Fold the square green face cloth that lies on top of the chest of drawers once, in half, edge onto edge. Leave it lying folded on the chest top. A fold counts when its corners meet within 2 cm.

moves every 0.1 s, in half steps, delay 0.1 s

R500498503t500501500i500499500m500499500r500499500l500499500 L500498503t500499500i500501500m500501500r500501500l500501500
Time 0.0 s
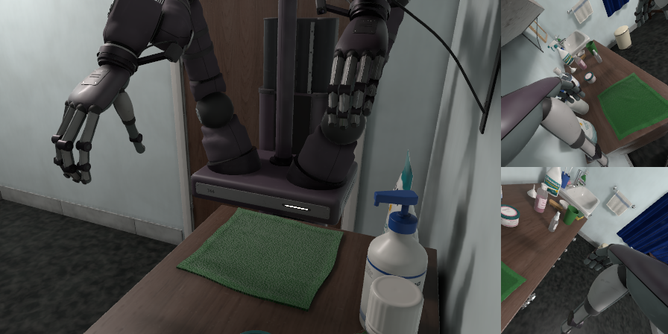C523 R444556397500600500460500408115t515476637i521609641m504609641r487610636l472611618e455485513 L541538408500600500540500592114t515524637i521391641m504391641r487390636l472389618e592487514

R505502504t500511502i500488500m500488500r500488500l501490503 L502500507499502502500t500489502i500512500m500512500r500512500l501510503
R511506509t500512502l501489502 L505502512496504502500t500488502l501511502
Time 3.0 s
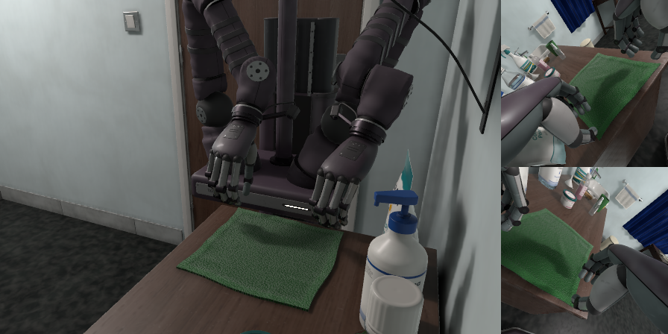C523 R495588427499600501455500411034t515517640i521566641m504566640r488567636l473570621e466481520 L539588407496600503571500570033t515482640i521434641m504434640r488433636l473430621e596487492

hold
L499498502
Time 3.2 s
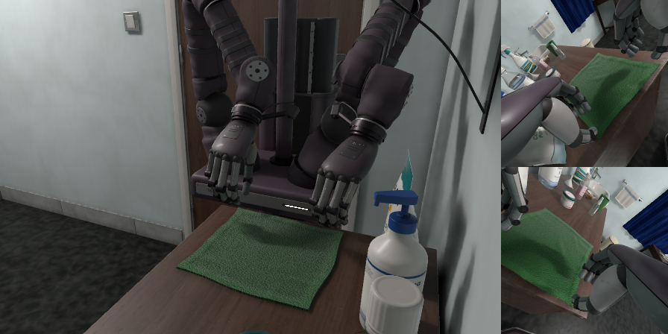C523 R495588428499600501455500411034t515517640i521566641m504566640r488567636l473570621e466481520 L539588407496600503571500570033t515482640i521434641m504434640r488433636l473430621e596487493

hold
hold
R500506503 L499508502
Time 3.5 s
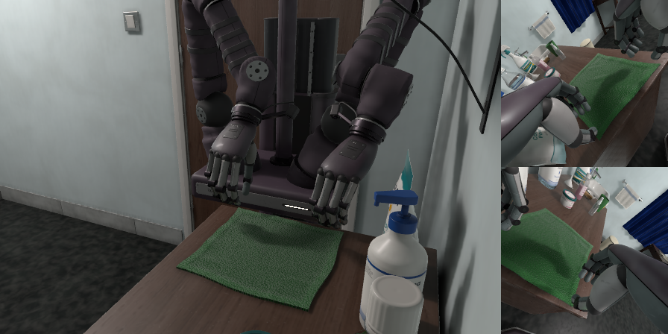C523 R495588428499600501455500411034t515517640i521566641m504566640r488567636l473570621e466481520 L539588407496600503571500570033t515482640i521434641m504434640r488433636l473430621e596487493

R500520503 L499520502
R502536501 L500536503
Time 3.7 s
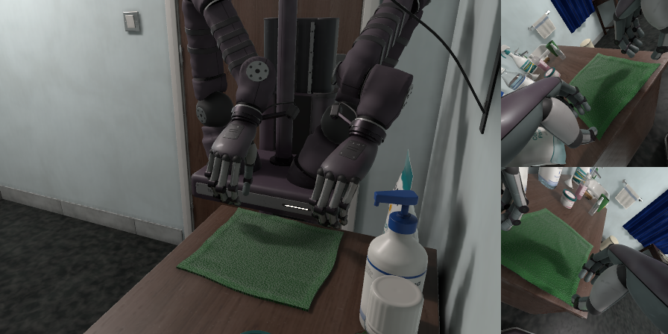C523 R495588428499600500455500411034t515517640i521566641m504566640r488567636l473570621e466481520 L539588407496600503571500570033t515482640i521434641m504434640r488433636l473430621e596487492

R502546501 L502544501
R500544500 L500544503
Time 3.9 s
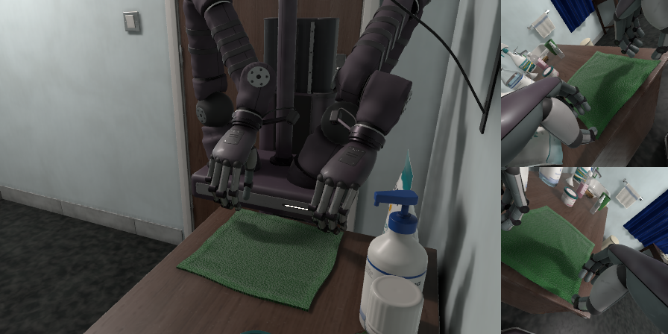C523 R495592428499600501455500411034t515517640i521566641m504566640r488567636l473570621e467482519 L539591407496600503571500570033t515482640i521434641m504434640r488433636l473430621e595486491

R499534502t500502500i500499500r500499500l500499500 L499534502t500498500i500501500r500501500l500501500
R499520502t500505500i500495500m500496500r500495500l500495500 L499520502t500494500i500505500m500504501r500505500l500505500
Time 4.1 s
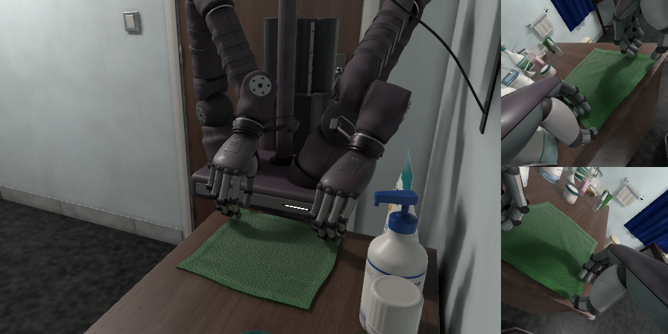C523 R495596428499600501455500411034t515518640i521566641m504566640r488567636l473570621e469482516 L539596407496600503571500570033t515482640i521434641m504434640r488433636l473430621e594486488

R500510503t500505500 L499510502
Rt500505500i500495500m500496500r500495500l500495500 Lt500495500i500505500m500505500r500505500l500505500
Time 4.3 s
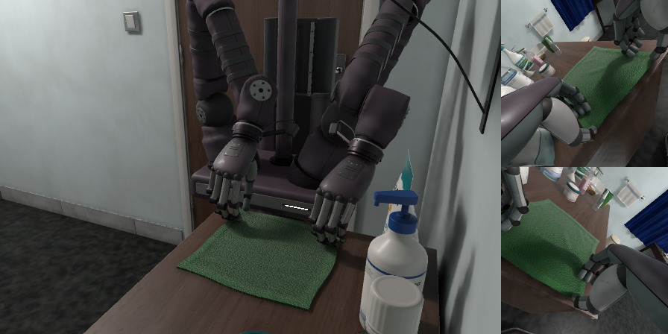C523 R495597427499600501455500411029t515520640i521563641m504564640r488564636l473567621e470482515 L539597407496600503571500570027t515478640i521437641m504436641r488436636l473433621e593486486

Rt500504500i500495500m500496501r500495500l500495500 Lt500496500i500505500m500505500r500505500l500505500
Rt500504500i500495500m500496501r500495500l500495500 Lt500496500i500505500m500505500r500505500l500505500
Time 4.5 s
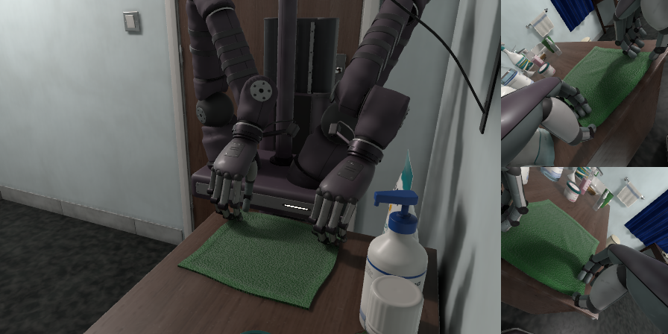C523 R495597428499600500455500411024t515522640i521561641m504562640r488561636l473564621e470482515 L539597407496600503571501570022t515476640i521439641m504438640r488439636l473436621e593486486

Rt500505500i500495500m500495500r500495500l500495500 Lt500496500i500505500m500505500r500505500l500505500
Rt500505500i500495500m500494500r500495500l500495500 Lt500495500i500506500m500505500r500505500l500505500
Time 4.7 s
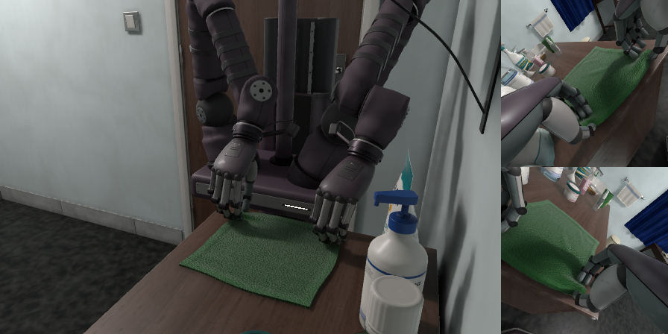C523 R495597428499600500455500411019t515524640i521558641m504559641r488558636l473560621e470482515 L539597407496600503571501570017t515474640i521443641m504442640r488442636l473440621e593486486

Rt500505500i500495500m500495500r500495500l500495500 Lt500495500i500506500m500505500r500505500l500505500
Rt500505500i500495500m500495500r500495500l500495500 Lt500495500i500506500m500505500r500505500l500505500
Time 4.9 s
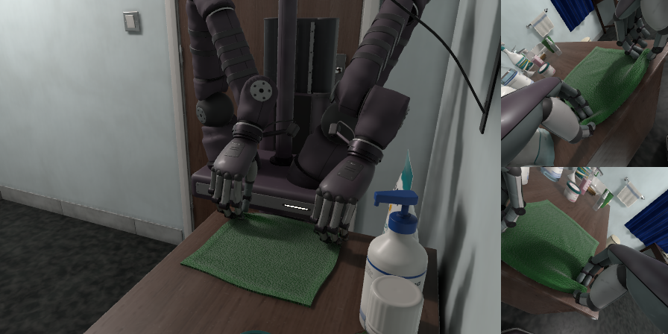C523 R495597428499600500455500411013t515527640i521554641m504555641r488554636l473557621e470482515 L539597407496600503571501570011t515471640i521446641m504445640r488446636l473443621e593486486

Rt500505500i500495500m500495500r500495500l500495500 Lt500495500i500506500m500505500r500505500l500505500
Rt500506500i500495500m500495500r500495500l500495500 Lt500495499i500506499m500505500r500505500l500505500
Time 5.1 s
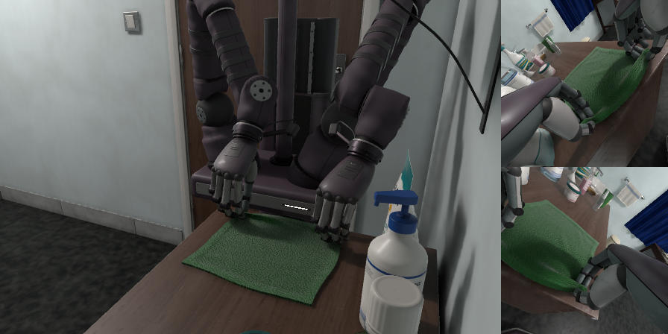C523 R495597428499600500455500411008t515529640i521552641m504552641r487551636l473554621e470482515 L539597407496600503571501570006t515469640i521449641m504448640r487449636l473446621e593486486

Rt500506500i500494500m500495500r500495500l500494500 Lt500494499i500507499m500505500r500505500l500505500
Rt501503499i500494500m500494500r500495500l500494500 Lt500498499i500507499m500505500r500505500l500506500
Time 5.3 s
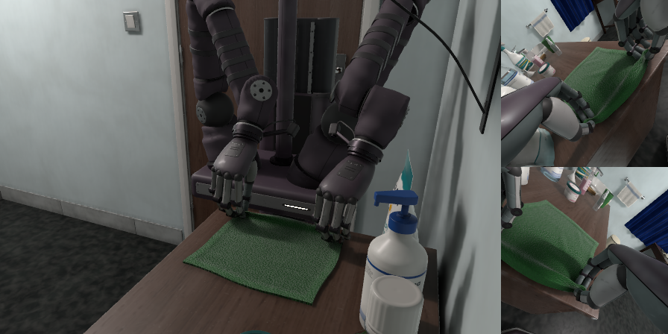C523 R495597428499600500455500411005t514530641i521549641m504550641r487548636l473551621e470482515 L539597407496600503571501570004t515469640i522451641m504450641r487452636l473449621e593486486

Ri500493500m500494500r500495500l500495500 Li499502499m500506499r500505500l500505500
Ri499499499m500494499 L502504504m500506499
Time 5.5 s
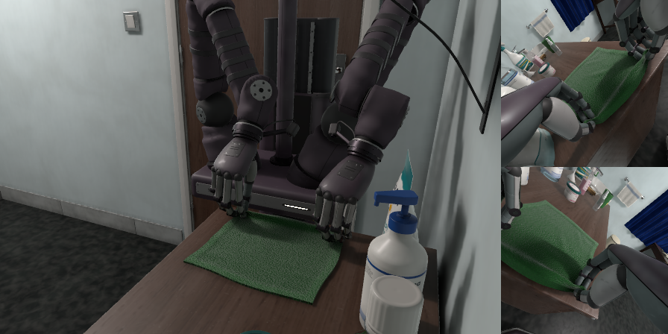C523 R495597428499600500455500411003t515529641i522547642m504547642r487545636l473547621e470482515 L538597407496600503571501570003t515470640i522453642m504452641r487455636l473453621e593486486

Rt501515497i499494497m500497498 Li499503499m500503499
R497498503t503529491i498487493m500495496 L503496503t501483495i499511496m500504497
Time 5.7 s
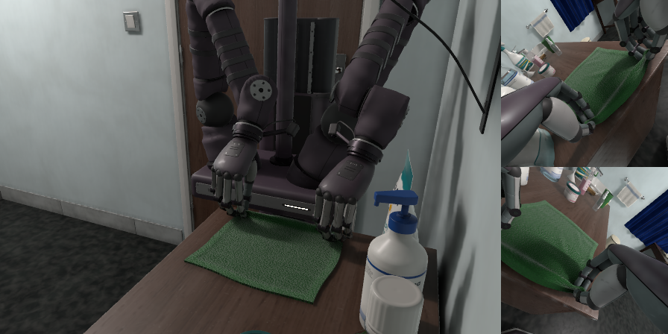C523 R495597427499600500455500411003t515528641i521546641m504545642r487542636l473545621e470482515 L538597407496600503571501570003t515471640i521452641m504453641r487457636l473455621e593486486

R496486502t505541483i497480489m501491493 L502486501t503469489i498518492m501508495
R494466495t505541481i496479488m501489493 L497466495t504461483i496522488m501511494
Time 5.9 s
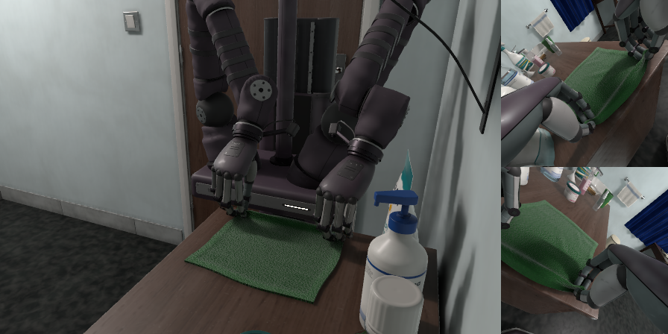C523 R495597428499600500455500411001t515531640i522546641m504546641r487542636l473545621e470482515 L539597407496600503571500570001t515470640i522454641m504453641r487458636l473455621e593486486

R492444485 L492444485t503463483
R488438480i497478488 L488436480t503463483i492521489m500511494
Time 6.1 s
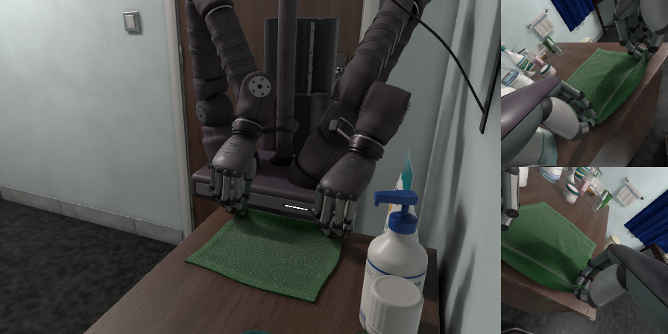C523 R495594427499600500455500411000t515532640i521547641m504547641r487542636l473545621e469482516 L538594406496600503571500570000t515466639i525454642m505454640r487458636l473455621e594486487

R487446476 L487446476i494523488
R487464481t505540482i497477488m501488494 L490462481m501512494
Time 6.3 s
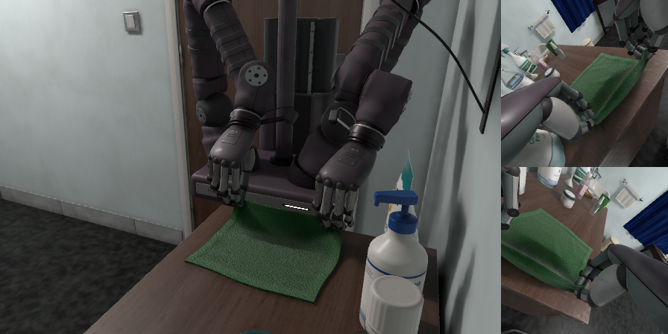C523 R494589425499600500455500411000t515532640i521547642m504547641r487542636l473545621e467482518 L537589404496600503571500570000t514465639i522453642m504453641r487458636l473455621e594486489

L493480489t506463483i495525487m501513494
Rt505540481 Lm501513494
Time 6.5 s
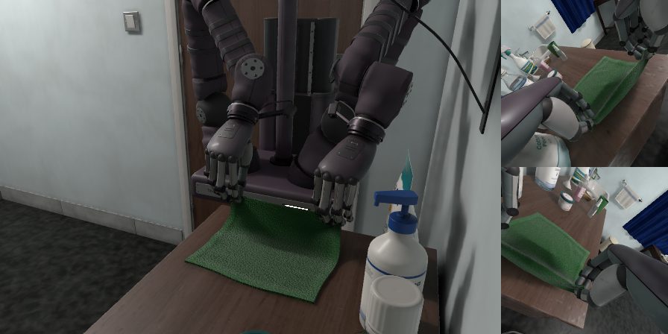C523 R493586423499600501455500411000t515532640i521547642m504547641r487542636l473545621e466482518 L536586402496600503571500570000t514465639i522453642m504453641r487458636l473455621e594486489

Rt505541481i497476487m500487493
Lt505462482m503514493
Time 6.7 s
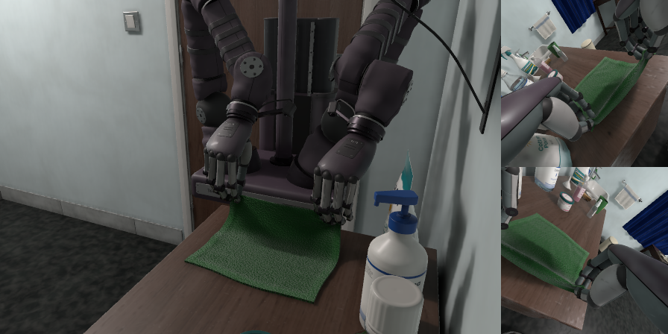C523 R493585423499600501455500411000t515532640i521547642m504547641r487542636l473545621e466482518 L536585402496600503571500570000t514465640i523453642m502454641r487458636l473455621e594486489

hold
hold
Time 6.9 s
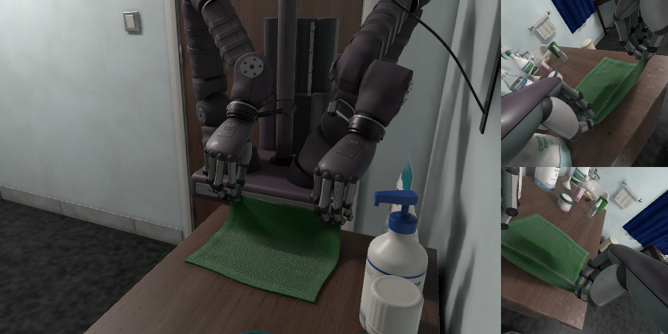C523 R493585423499600501455500411000t514532640i520548642m502546641r487542636l473545621e466482518 L536585402496600503571500570000t515465640i523453643m505453642r487458636l473455621e594486489

Rm503488494
R497496497 L497496497t504463482
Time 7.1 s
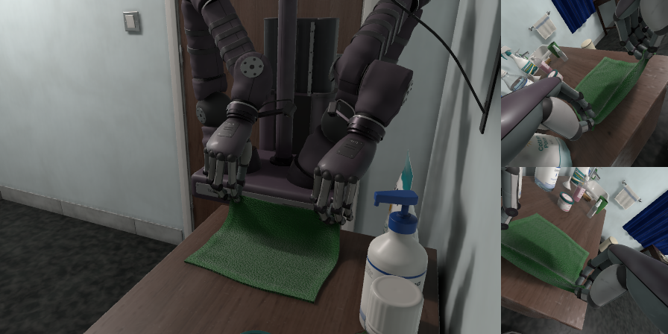C523 R493585423499600501455500411000t514532640i520548642m502546641r487542636l473545621e466482518 L536585402496600503571500570000t515465640i524453643m506453642r487458636l473455621e594486489

R493490486503500497500 L492490488498500496500
R485484469507500495500 L483484470499502492500
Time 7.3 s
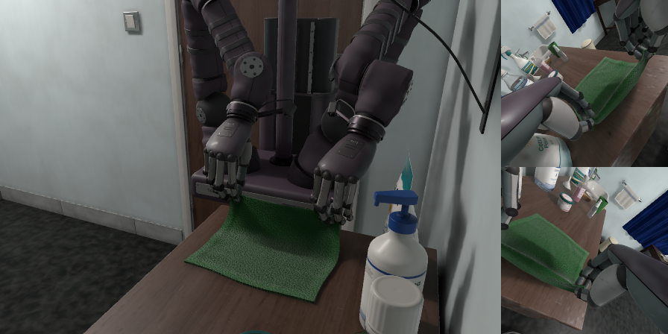C523 R493585422499600501455500411000t514532640i521548642m503547641r487542636l473545621e466482518 L536585402496600503571500570000t515465640i524453643m506453642r487458636l473455621e594486489

R473482445509500492500 L473482448500502487500
R463486426512500492500 L462486428500502484500
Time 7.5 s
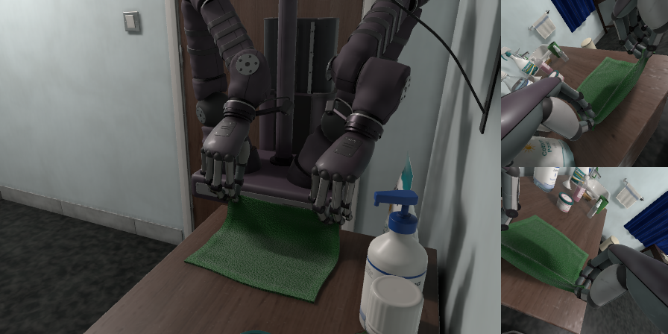C523 R491584420500600503455503411000t515532640i521547642m504547641r487542636l473545621e466482517 L535584399499600503572498570000t515465640i524453643m506453642r487458636l473455621e593486487

R456500416513500490500 L456500418500500484500
R455516414515498489500 L455516417499500483500
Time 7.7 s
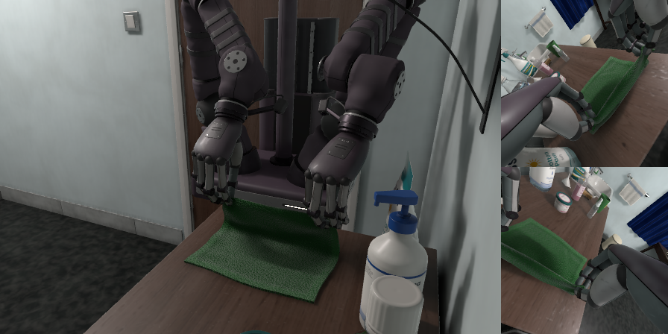C523 R488583413503600507455507411000t515532640i521547642m504546641r487542636l473545621e466483514 L532582393504600503572495569000t515465640i524453643m506453642r487458636l473455621e589485482

R458532420513498488500 L460532424499502483500
R465540431512498489500 L463540435499502483500
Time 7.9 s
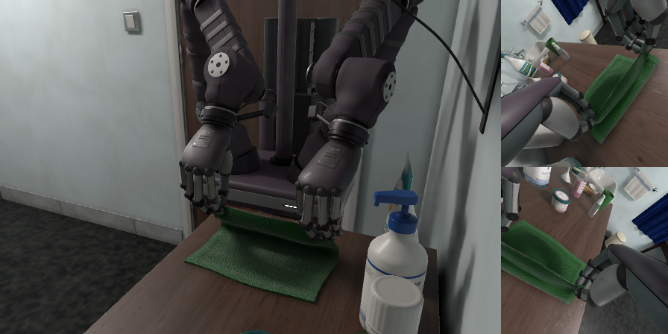C523 R484584406506599511456513411000t515532640i521547642m504546641r487542636l473545621e467485507 L528584385509600504571491570000t515465640i524453643m506453642r487458636l473455621e585486474

R472542447509500492500 L472542450499502486500
R481538463508500494500 L480538465499500489500
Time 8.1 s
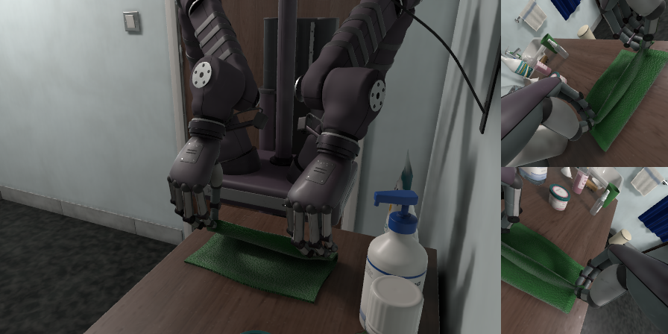C523 R482588400510598515457518411000t515532640i521547642m504546641r487542636l473545621e466487500 L525588379514599504571488569000t515465640i524453643m506453642r487458636l473455621e580487466

R487530478 L488530480498500493500
R493520489 L493518489498500496500
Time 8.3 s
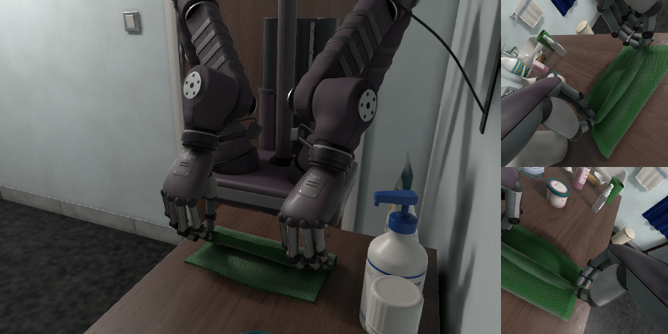C523 R480591397511598517457521412000t515532640i521547642m504546641r487542636l473545621e466490494 L524591376517598504571485569000t515465640i524453643m506453642r487458636l473455621e576488461

L497508497
R497502500 L500502500
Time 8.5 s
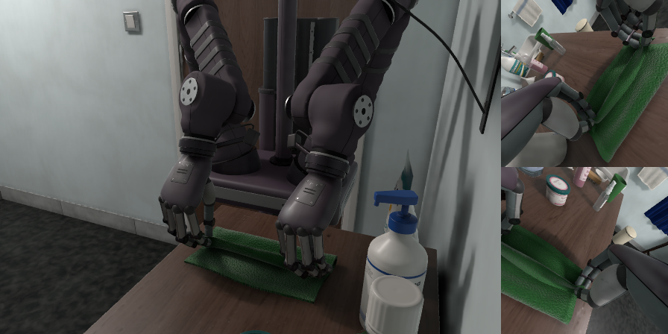C523 R480593396512598518458521412000t515532640i521547642m504546641r487542636l473545621e466491492 L523593375518598503571485569000t515465640i524453643m506453642r487458636l473455621e575489459

hold
hold
R497498500t505538483i497478489m501490494r500502500l500502500 L500498500t504466484i494522488m498512493r500498500l500498500
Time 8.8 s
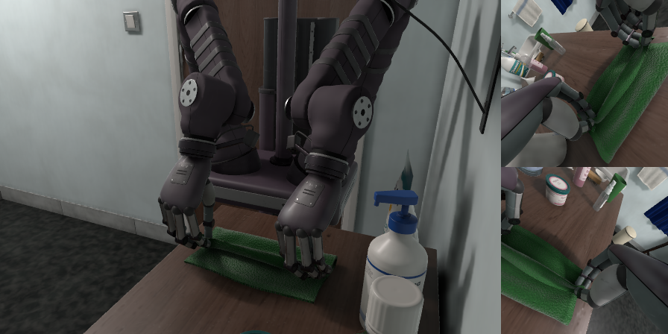C523 R479594396512598518457521412000t515532640i521547642m504546641r487542636l473545621e466491492 L523593375518598503571485569000t515465640i524453643m506453642r487458636l473455621e574489459

R497496500t502519492i500494495m500503497r499510501l500508501 L498496499t501485493i497505494m498498497r499490501l499492501
R497496497t500490499i500517499m500521500r499522501l499526501 L497496497t500513500i500480500m498483500r499478501l499474501
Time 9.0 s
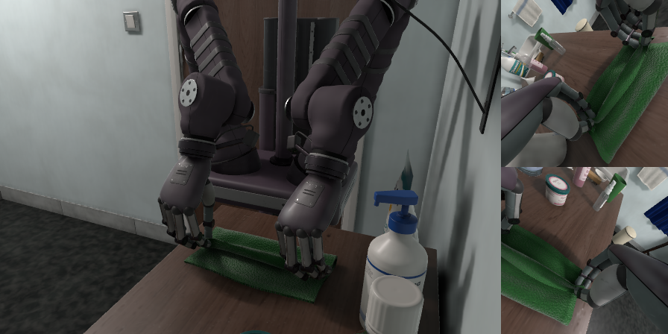C523 R479593395512598518457521412000t515532640i522547642m504546641r487544636l473546621e466491492 L523593375518598503571485569000t514465639i523453643m504453641r487456636l473454621e574489459

R497496497t499475499i499523499m500527500r500532501l499530500 L497496497t501528500i499475499m500471500r500468501l499470500
R497496497t500470500i498523499m501522500r501523499l500522499 L497494497t501533501i498478498m500474499r501477499l501478499
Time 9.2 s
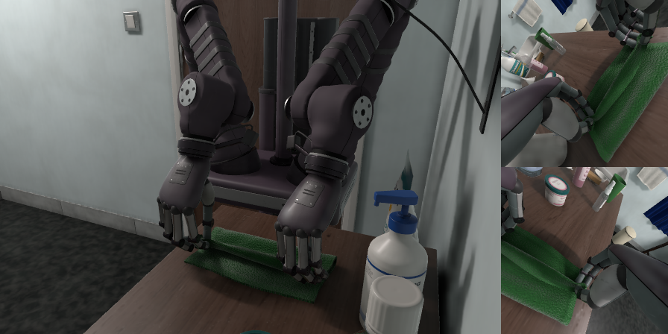C523 R479593395512598518457521412013t515530639i522556640m503560640r486559637l472563622e466491492 L523593375518598503571485569011t515468638i523442642m504442641r486441637l472437622e574489459

R497494497t500482500i499516500m501512500r501513498l501511498 L497494497t500519500i498486498m500487499r501488498l501489498
R497490497t500495500i500507500m500504500 L495490496t500505500i499494500
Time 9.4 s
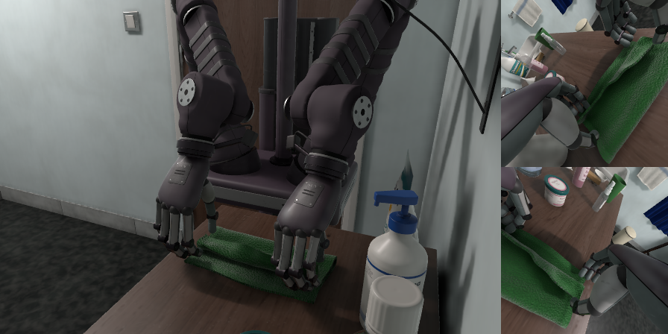C523 R479593395512598518457521412050t515508639i521572640m504574640r487575637l472577621e466492491 L523593374518598503571485569052t515492639i521427640m504424640r487425637l472423621e574489459

R497482495t500501500r500501500 L495484496i500498501r500499500
R497468495l500501500 L494468495
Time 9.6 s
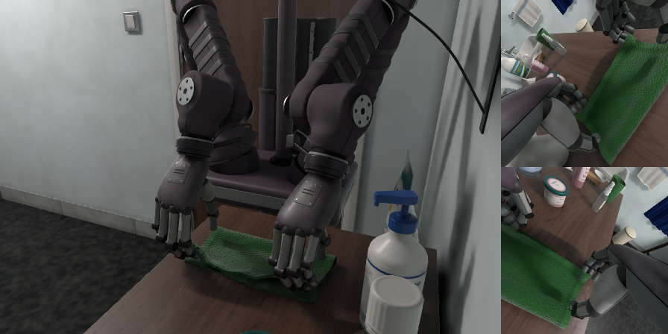C523 R479592394512598518457521412055t515506640i521576640m504576641r487577636l473579620e466492491 L522592374518598503571485569056t515494639i521423641m504423640r487423636l473421620e574489458

R497452497 L497452497t500499500
R504434511 L504438511
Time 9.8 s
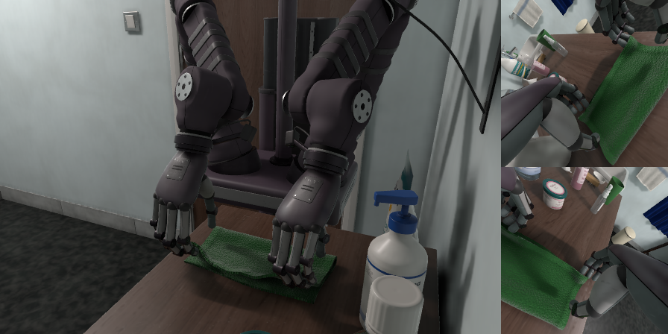C523 R478590393512598518457521412054t515507639i521576640m504576641r487577636l473580620e465492492 L522590373518598503571485569055t515493639i521423641m504423640r487423636l473420620e574489459

R512426529 L515430531
R526432556 L526440559
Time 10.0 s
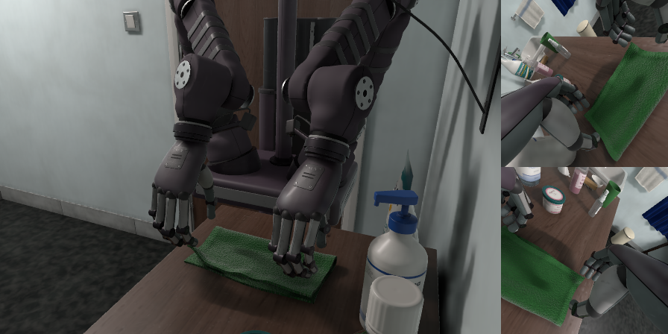C523 R479584394512598518457521412054t515507639i521576640m504576641r487577636l473580620e465491493 L522584374518598503571485569054t515492639i521423641m504423640r487423636l473420620e575488460

R535450577 L535456577
R540468586501500498500 L538474585
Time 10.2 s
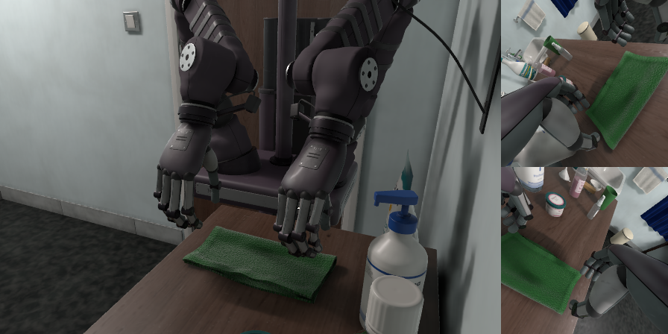C523 R481578399512598517457521412054t515507639i521576640m504576641r487577636l473580620e464488498 L525579379518598503571485569054t515492639i521423641m504423640r487423636l473420620e578487466

R537482584 L536486581
R528492566 L528494563
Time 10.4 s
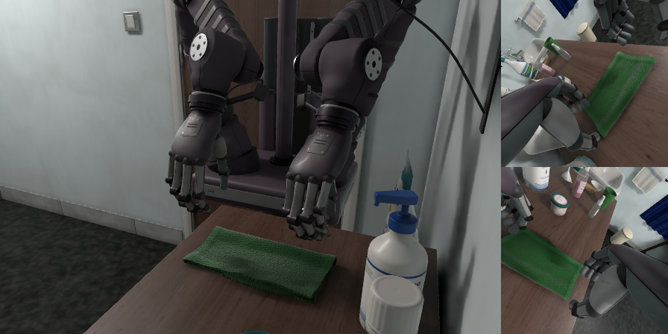C523 R485576406512598517457521412054t515507639i521576640m504576641r487577636l473580620e463486504 L529577386518598502571485569054t515492639i521423641m504423640r487423636l473420620e583486473

R519498545 L519498545
R511500525
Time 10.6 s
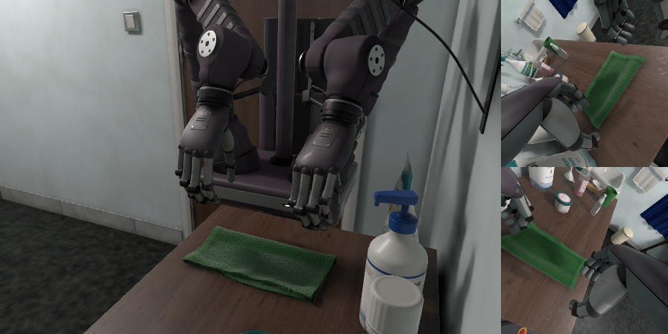C523 R487575412512598518457521412054t515507639i521576640m504576641r487577636l473580620e463484509 L531577391518598502571485569054t515492639i521423641m504423640r487423636l473420620e587485478

L504500511
L500498506
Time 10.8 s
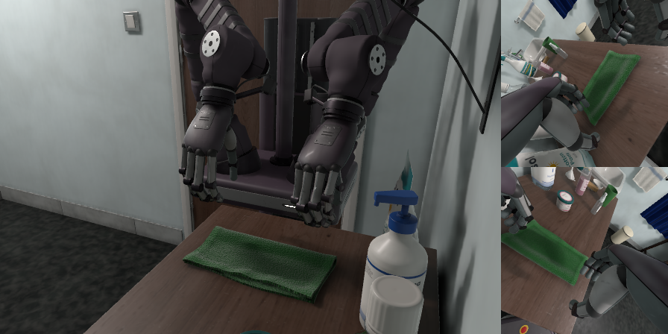C523 R488576414512598518457522412054t515507639i521576640m504576641r487577636l473580620e462484511 L532577393518598503571485569054t515492639i521423641m504423640r487423636l473420620e588485480

hold
hold
